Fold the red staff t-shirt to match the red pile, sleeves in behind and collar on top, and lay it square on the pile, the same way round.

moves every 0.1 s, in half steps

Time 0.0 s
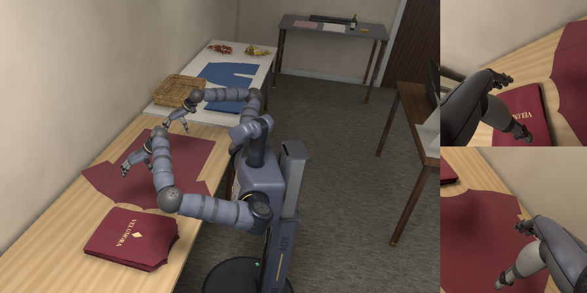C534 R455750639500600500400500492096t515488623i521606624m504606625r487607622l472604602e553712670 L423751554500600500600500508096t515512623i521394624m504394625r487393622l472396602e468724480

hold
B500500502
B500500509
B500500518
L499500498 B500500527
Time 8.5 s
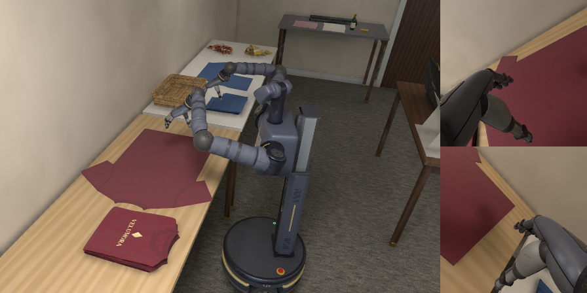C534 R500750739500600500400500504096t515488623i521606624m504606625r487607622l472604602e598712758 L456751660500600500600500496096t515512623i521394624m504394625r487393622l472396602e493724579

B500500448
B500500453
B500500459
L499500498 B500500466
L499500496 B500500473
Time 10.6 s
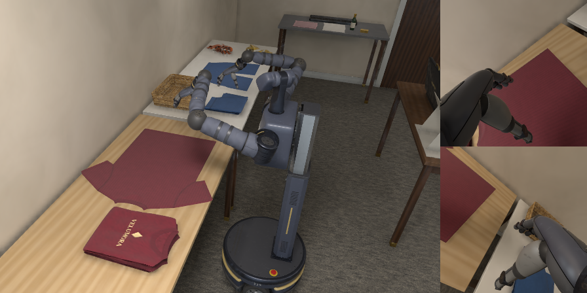C534 R522735755500600500403500524096t515488623i521606624m504606625r487607622l472604602e625699754 L464736685500600500597500476096t515512623i521394624m504394625r487393622l472396602e484711601

R500458500e500460500 L500460500e500460500
R500458500e500460500 L500460500e500460500
R499462498e500460500 L500462500e500462500
R499464498e500462500 L500462500e500462500
R500470500e500464500 L502470499e498466499
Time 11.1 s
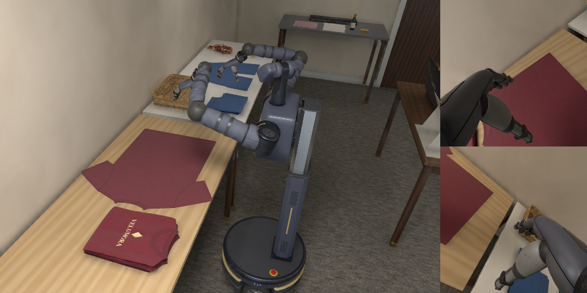C534 R522724755500600500403500524096t515488623i521606624m504606625r487607622l472604602e625688754 L464725685500600500597500476096t515512623i521394624m504394625r487393622l472396602e484699601

R500484500e502474501 L502484499e498478499
R500496500
hold
hold
hold
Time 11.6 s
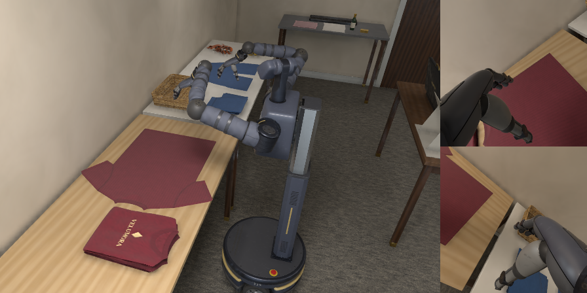C534 R522723755500600500403500524096t515488623i521606624m504606625r487607622l472604602e625684754 L465724685500600500597500476096t515512623i521394624m504394625r487393622l472396602e484697600

R499500498t500501500i500499500m500499500r500499500 L499500496t500499500i500501500m500501500r500501500
R494508491t500509501i500491501m500491500r500491500l500493504 L497508482t500491501i500509501m500509500r500509500l500507504
R486518485t500511501i500487501m500488500r500488500l500491505 L493518467500498500500t500489501i500513501m500512500r500512500l500509505
R481526482t500515501i500486501m500488500r500488500l501491504 L490526455t500485501i500514501m500512500r500512500l501509504
R480530479t500513500i500488500m500488500r500488500l501490504 L491528451500498500500t500487500i500512500m500512500r500512500l501510504
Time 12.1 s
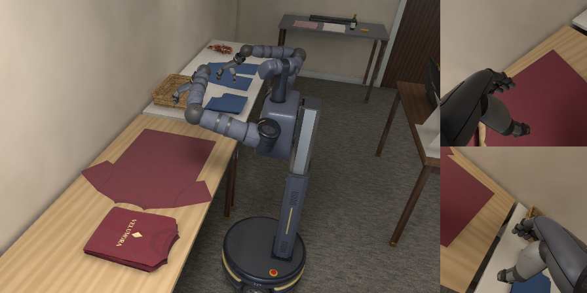C534 R519727752500600500403500524075t515502624i521591626m504594625r488594622l472595607e623684755 L463729677500600500597500477076t515498624i521409626m504407625r488406622l472405607e482700594

R480532479t500502500i500499500m500499500r500493500l500494502 L494532448500498500500t500496500i500501500m500501500r500507500l500506502
R477536477t500510500i500495500m500496500r500493500l500493502 L496534445500498500500t500485500i500507500m500505500r500507500l500507502
R477540475500502500500t500504500i500497500m500497500r500497500 L496538441499496498500t500497500i500503500m500505500
R475542476t500504500m500495500r500497500l500498500 L495540437t500487500i500507500m500505500l500502500e495518437
R474544474t500501500i500500499m500499500r500499500e466494511 L497544435500496500500t500503500i500500499e497520435
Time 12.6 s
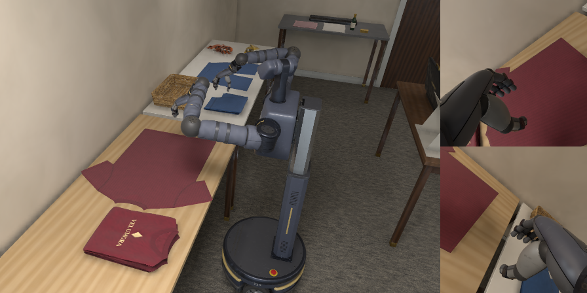C534 R512738745500600500403500525061t515510624i521585626m504587625r488585622l472586609e615683758 L462739661500600500598500480055t515485625i521417626m504414625r488415622l473413609e479706578

R474546472t500512499i500494500m500497500 L501544434i500499500m500502500
R474548474t500499500i500499500 L503548433500498500500
R476550473501502502500t500497500i500501500 L503550433498496499500m500501500
R476552473i500503500 L507552434498496499500
R478554473 L507552434500496500500
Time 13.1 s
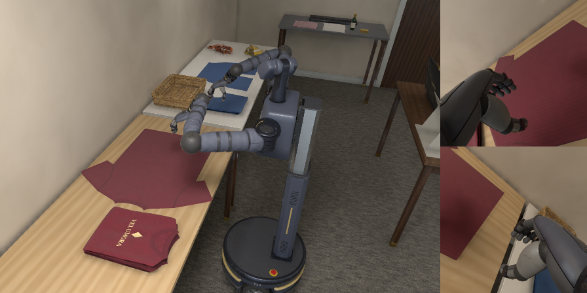C534 R505752738500600500403500525059t515510624i521584625m504584625r488585622l472587609e603683762 L463753642500600500599500483060t515490625i521415626m504416625r488415622l472413609e481715560

R480556472 L509554435500496500500
R480556472500502500500 L512554437500496500500
R481556474 L512554439500496500500
R482558474 L514556438499496498500e529522438
R487558475 L517558441499496498500e530520444
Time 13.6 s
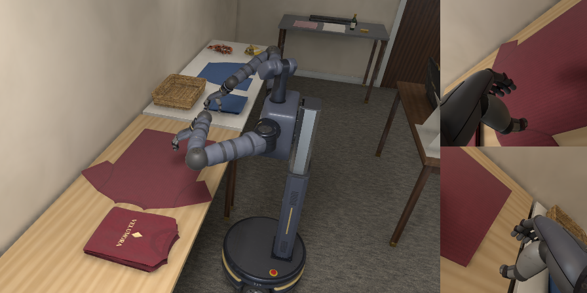C534 R500769730500600500404500526060t515510624i521584625m504584625r488585622l472587609e587685764 L467769625500600500599500487060t515490625i521415626m504416625r488415622l472413609e487723542

R487556476 L518556443500494500500e531520448
R487556476 L523556446500494500500
R488558478 L525556448500494500500
R488556480 L528554449
R490554480 L530554450500496500500
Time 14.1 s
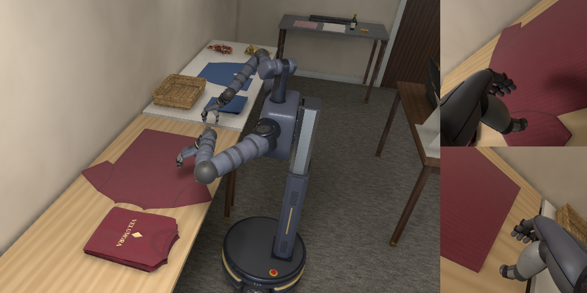C534 R497784724500600500404500526060t515510624i521584625m504584625r488585622l472587609e570691765 L474784610500600501600500492060t515490625i521415626m504416625r488415622l472413609e497730528

R491552482 L531552452500494500500
R491552484 L532550456498494499500
R494550485e452518490 L533548460500496500500
R494546487e450510484 L531546463500496500500
R496542486e457514487 L530542467500496500500
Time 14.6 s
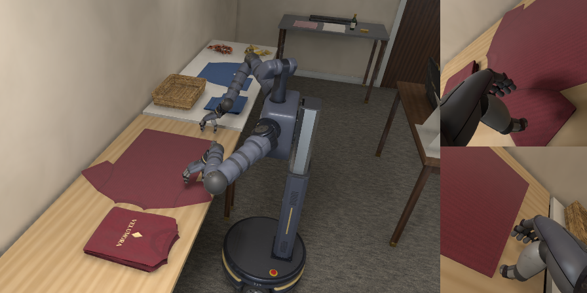C534 R495798720500600500404500526060t515510624i521584625m504584625r488585622l472587609e556696762 L482798599500600500600500497060t515490625i521415626m504416625r488415622l472413609e507734518

R496538486e461516488 L529540469500496500500
R497534490e460510482 L526536474
R498530492 L521530480500498500500
R498518494 L513516488
hold
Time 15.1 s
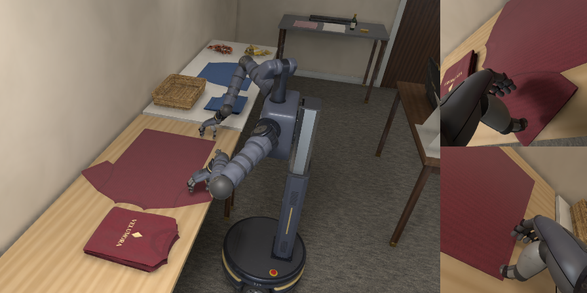C534 R494806717500600500404500526060t515510624i521584625m504584625r488585622l472587609e548700759 L488805593500600500600500499060t515490625i521415626m504416625r488415622l472413609e513736514

hold
hold
hold
R499508498e485494490 L499510498
R499518498e470488479 L500518500499498498500
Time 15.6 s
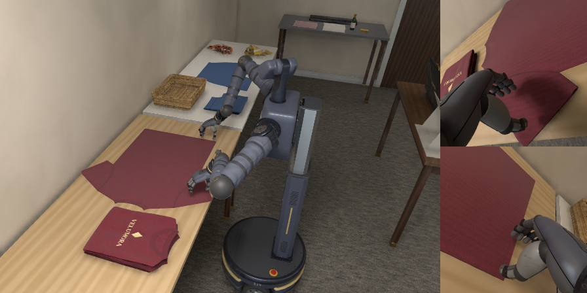C534 R494807717500600500404500526060t515510624i521584625m504584625r488585622l472587609e546700758 L488807593500600500600500499060t515490625i521415626m504416625r488415622l472413609e513737514

R499524496e456486468 L500524500
R499524496e450484460 L500526500
R499522496499500498500e454484461 L500524500
R499516498e464488466 L500520500
R500508500e480492480 L502512499
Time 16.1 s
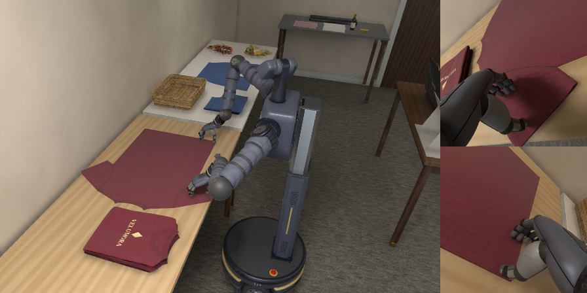C534 R494813716501600500404501526060t515510624i521584625m504584625r488585622l472587609e535696748 L488813593501600500600499500060t515490625i521415626m504416625r488415622l472413609e512739516

Re494498493
hold
hold
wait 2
L500500500
L500504500
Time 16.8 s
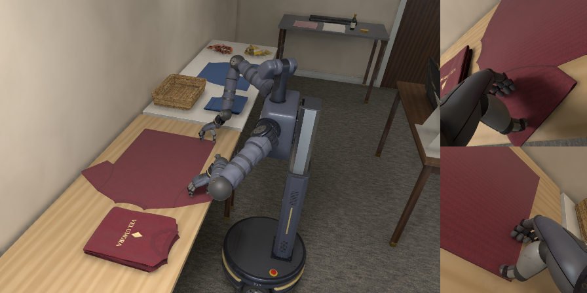C534 R494813716501600500404501526060t515510624i521584625m504584625r488585622l472587609e534696748 L488813593501600500600499500060t515490625i521415626m504416625r488415622l472413609e512740516

hold
hold
hold
R501480502e518490512
R503460503e537480523
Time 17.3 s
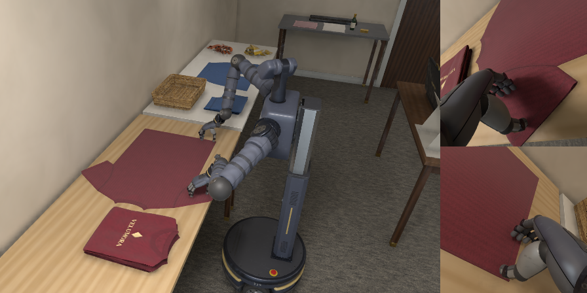C534 R494810717501600500404501526060t515510624i521584625m504584625r488585622l472587609e536695749 L488814593501600500600499500060t515490625i521415626m504416625r488415622l472413609e512740516

R504446505499500502500e551474528 L501500502
R504440505e557472528
R503442503e554474525
R501452504e544480517
R501472502e525488510
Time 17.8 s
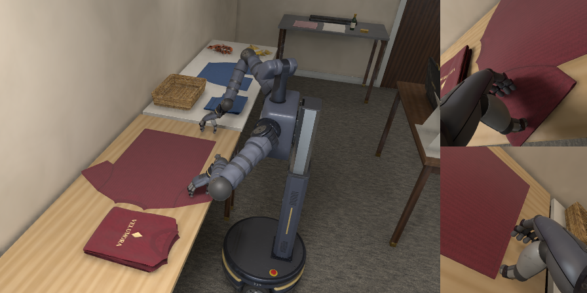C534 R494795718499600500404499526060t515510624i521584625m504584625r488585622l472587609e550688755 L488814594501600500600499500060t515490625i521415626m504416625r488415622l472413609e512740516

R500492500
hold
hold
hold
R501498504500502500500
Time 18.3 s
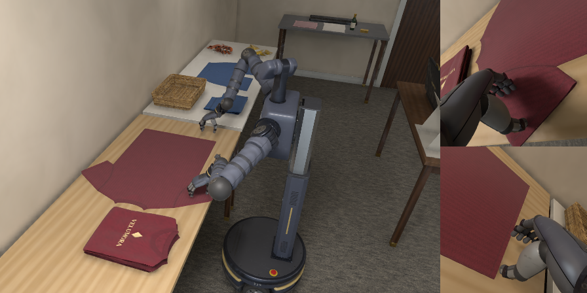C534 R494795718500600500404500526060t515510624i521584625m504584625r488585622l472587609e550688756 L488814594501600500600499500060t515490625i521415626m504416625r488415622l472413609e512740516

R501496512502504501500
R503492526504504501500
R506488538504506501500
R507484548505510503500
R511480557507512504500
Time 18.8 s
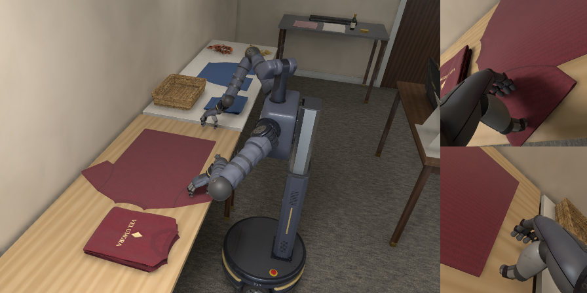C534 R495792728498600504406497533060t515510624i521584625m504584625r488585622l472587609e556686758 L488814594501600500600499500060t515490625i521415626m504416625r488415622l472413609e512740516

R516478566507514504500
R521478571507516502500
R528480571507518502500
R533482570505520503500
R537486567503520503500e576514519
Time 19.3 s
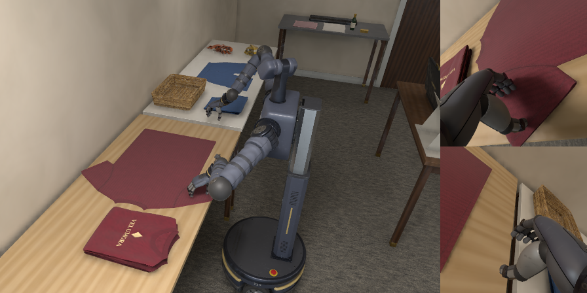C534 R503786747496599509413492548060t515510624i521584625m504584625r488585622l472587609e574685763 L488814594501600500600499500060t515490625i521415626m504416625r488415622l472413609e512740516

R541492559501520502500e580526520
R543500551499518502500e575534517
R538506541498518501500e571540516
R533512530496516501500e564550514
R528518519496512501500e557558511
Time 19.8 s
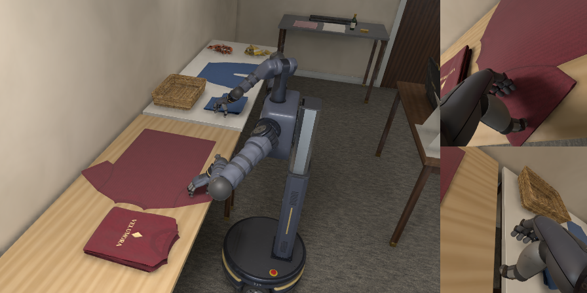C534 R513788759495600507422492562060t515510624i521584625m504584625r488585622l472587609e595695768 L488814594501600500600499500060t515490625i521415626m504416625r488415622l472413609e512740516

R521522509496510501500e548566510
R514528496494506500500e535574507
R504530482493502498500e527580507
R494530471493498498500e512582505
R483530459491494498500
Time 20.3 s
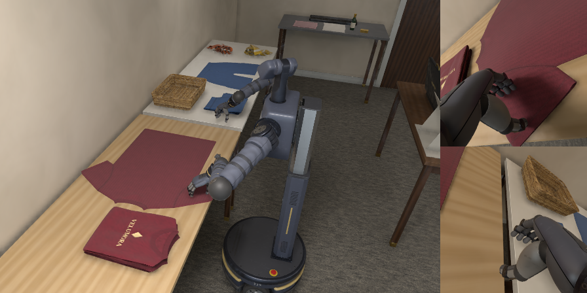C534 R514796754496600501423497564060t515510624i521584625m504584625r488585622l472587609e604715770 L488814594501600500600499500060t515490625i521415626m504416625r488415622l472413609e512740516

R476526449491490498500
R470522442493488498500e473568501
R464516437496484499500e465562499
R461510432496480499500e456554497
R463508433498480499500e453546496
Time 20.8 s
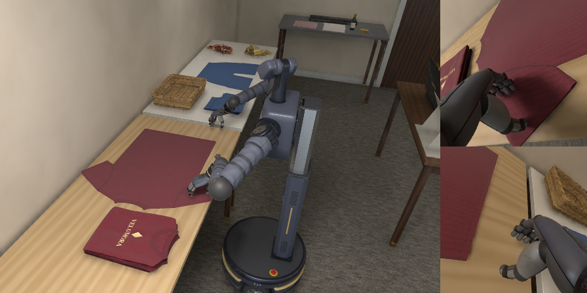C534 R505801737499600495414502552060t515510624i521584625m504584625r488585622l472587609e596734770 L488814594501600500600499500060t515490625i521415626m504416625r488415622l472413609e512740516

R462502438500480500500e451536497
R465498441502480499500e449530495
R469494446502480499500e453522494
R474492451502480499500e457516493
R478492458504484501500e462510496
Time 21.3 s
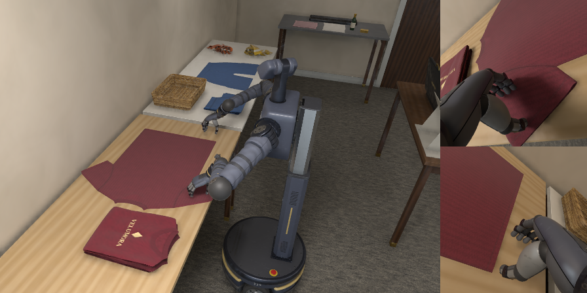C534 R497799722500600497406501535060t515510624i521584625m504584625r488585622l472587609e582741768 L488814594501600500600499500060t515490625i521415626m504416625r488415622l472413609e512740516

R482494465504486501500e465508495
R486494473504488499500e474506497
R488494480502492499500e481504497
R492496488502494501500e487500499
hold
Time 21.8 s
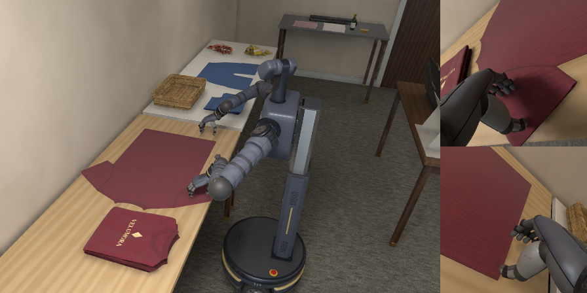C534 R494798716500600500403500526060t515510624i521584625m504584625r488585622l472587609e575743767 L488814594501600500600499500060t515490625i521415626m504416625r488415622l472413609e512740516

R500500500500500500500
hold
R500500500
hold
R502506499
R502518499
R500528500
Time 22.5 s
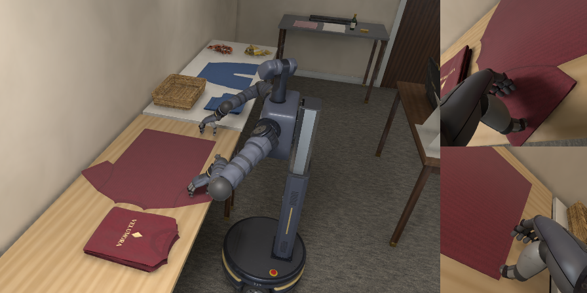C534 R494800716500600500404500526060t515510624i521584625m504584625r488585622l472587609e575743767 L488814594501600500600499500060t515490625i521415626m504416625r488415622l472413609e512740516

R499536498
R499540498
R500540500498500501500
R502538499
R502532499
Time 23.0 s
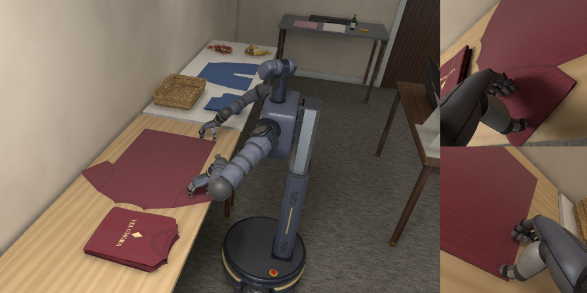C534 R494811716500600499404500526060t515510624i521584625m504584625r488585622l472587609e576748766 L488814594501600500600499500060t515490625i521415626m504416625r488415622l472413609e512740516

R501522498
hold
hold
hold
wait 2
R500502500 L500502500
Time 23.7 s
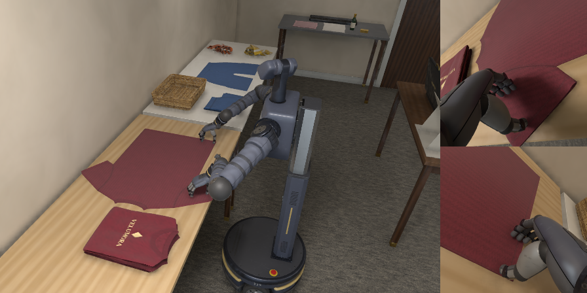C534 R494814716500600499404500526060t515510624i521584625m504584625r488585622l472587609e576749765 L488814594501600500600499500060t515490625i521415626m504416625r488415622l472413609e512740516

R500504500 L500504500
R500506500 L500506500
R500506500 L500506500
R500506500 L502506499
R500506500 L502508499
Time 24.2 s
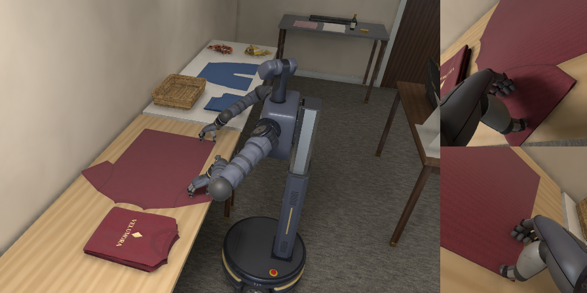C534 R494815716499600500404500526060t515510624i521584625m504584625r488585622l472587609e576750765 L488815594500600500600500500060t515490625i521415626m504415625r488415622l472413609e512741516

Lt500501500
R500506500 Li500501500
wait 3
R500506500t500505500i500495500m500495500r500495500l500494500 L500506500t500496500i500505500m500505500r500505500l500506500
R498506501 L498506499
R494506502t500505500i500495500r500495500l500495500 L496506499r500505500l500505500
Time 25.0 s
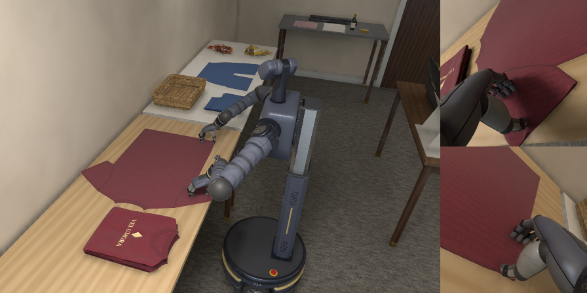C534 R493815716499600500404499526054t515512624i521581625m504580625r488581622l472581609e575750765 L487815594500600500600500500055t515489625i521418626m504419625r488419622l472419609e512741516

R495506504t500505500i500495500m500495500r500495500l500495500 L494506500t500496500i500505500m500505500r500505500l500505500
R495506504i500495500m500496500r500495500l500495500 L494506500t500496500i500505500m500505500r500505500l500505500
R495506504t500504500i500495500m500496501r500495500l500495500 L494506500t500496500i500505500m500504500r500505500l500505500
R495506504t500504500i500495500m500496501r500495500l500495500 L496506499t500496500i500505500m500505500r500505500l500505500
R494506502t500505500i500495500m500496500r500495500l500495500 L496506499t500495500i500505500r500505500l500505500
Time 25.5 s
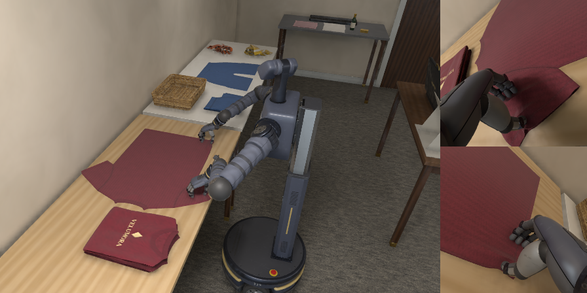C534 R491815716499600499404499526043t515516624i521574625m504574625r488573622l472574609e574750764 L486815594500600500600500500046t515485625i521424625m504425625r488427622l472426609e512740516

R496506501t500505500i500495500m500495500r500495500l500495500 L494506500t500495500i500505500m500504501r500505500l500505500
R497508503t500505500i500495500m500495500r500495500l500495500 L494508500t500494500i500505500m500504500r500505500l500505500
R495508504t500505500i500495500r500495500l500495500 L494508500t500494500i500505500m500505500r500505500l500505500
R494508502t500505500i500495500m500495500r500495500l500495500 L496506499t500494500i500505500m500505500r500505500l500505500
R494508502t500506500i500495500m500495500r500495500l500495500 L494506500t500493500i500506500m500505500r500505500l500505500
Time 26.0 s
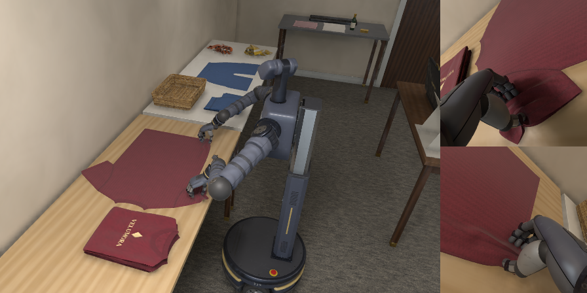C534 R490815717499600500404499526031t515522625i521567625m504567625r488566622l472566609e573750764 L484815594500600500600500500034t515480625i521431626m504432625r488434622l472434609e512740517

R497508503t500506500i500495500m500496500r500495500l500495500 L494506500t500493500i500506500m500505500r500505500l500505500
R497508503t500506500i500495500m500496500r500495500l500495500 L494506500t501493500i500506500m500505500r500505500l500505500
R494508502t500507500i500495500m500496500r500494500l501495500 L494508500t501493499i500506499m500505500r500505500l500505500
R494508502t500507500i500494500m500496501r500494500l501495500 L496508499t501493499i500506500m500505500r500505500l500505500
R497508503t500507500i500494500m500496501r500494500l500495500 L496506499t500493499i500505500m500505500r500505500l500505500
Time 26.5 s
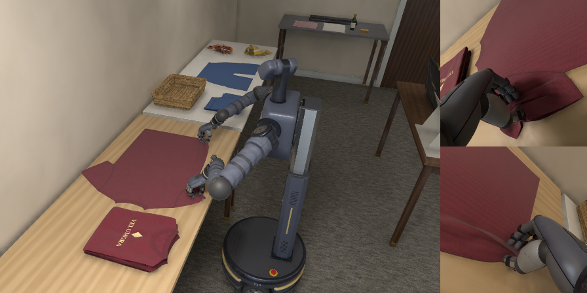C534 R488815717499600499404499526017t515529625i521561626m504561625r488557622l473558609e573751764 L483815594500600500600500500018t515471624i521439626m504439625r488442622l472442609e511740517

R495508504t500507499i500494500m500495500r500494500l500495500 L493506498i500505500m500505500r500505500l500505500
R494508502t500508499i500493499m500494499r500494500l500495500 L493508498t500495500i500506500m500505500r500506500l500505500
Rt500508500i500493500m500495500r500494499l500495500 L496508499t500496500i500505500m500505500r500506500l501505500
R501508502t500506500i500494500m500495500r500494499l500495500 Lt500495500i500505500m500505500r500506500l501505500
Rt500508499i500493499m500495500 Lt500494500i500506500m500505500r500505500
